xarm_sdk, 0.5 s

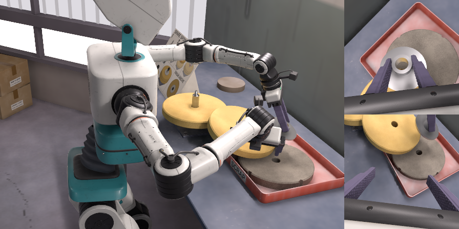R 439 -260 203, 31 60 -74, 88 -47 -1, 128. L 640 -81 174, 41 -11 -90, -47 -87 -11, 48. Base. Camera -107 -1300 913, 22 86 -47, 97 -23 4
right.set_servo_cartesian([438.8, -259.6, 203.2, -179.6, -42.2, 61.8])
right.set_gripper_position(850)
left.set_servo_cartesian([640.5, -80.8, 174.1, -173.3, -24.4, -31.3])
left.set_gripper_position(316)
base.move(0.0, 0.0, 0.0)

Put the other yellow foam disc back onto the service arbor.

right.set_servo_cartesian([438.5, -259.6, 203.0, -179.6, -42.2, 61.8])
left.set_servo_cartesian([638.5, -80.3, 179.5, -173.3, -24.5, -31.3])
left.set_gripper_position(239)
base.move(-1.1, 0.0, 0.0)
